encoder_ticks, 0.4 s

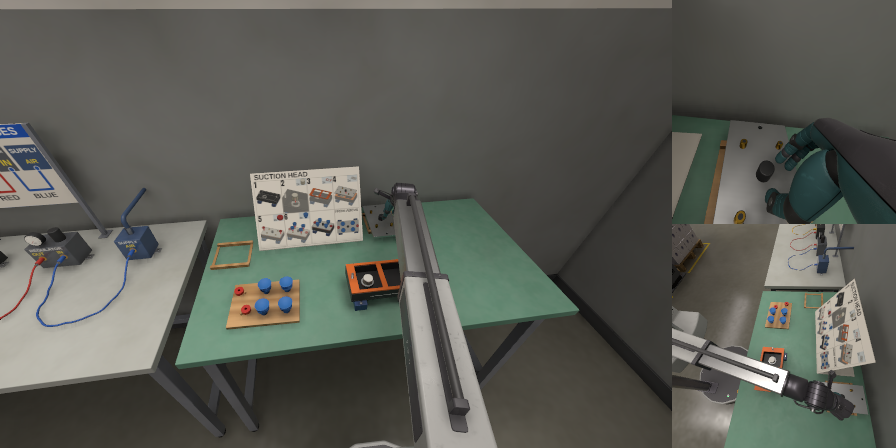R joints 11 89 284 2 -49 22, 930 -136 917, 13 25 -96, 88 -48 0, 32, tips 15 24 122, 23 71 123, 6 71 122, -9 31 78, -18 32 70. Torso joints 622. Base. Camera 40 163 1612, 77 -7 -63, -9 -100 0
2173,3059,284,2076,1488,2298,32,15,24,122,23,71,123,6,71,122,-9,31,78,-18,32,70,622,0,0,2048

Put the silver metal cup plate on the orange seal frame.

2171,3058,290,2087,1488,2279,34,15,22,122,24,72,123,6,72,123,-9,31,78,-18,32,71,622,0,0,2048
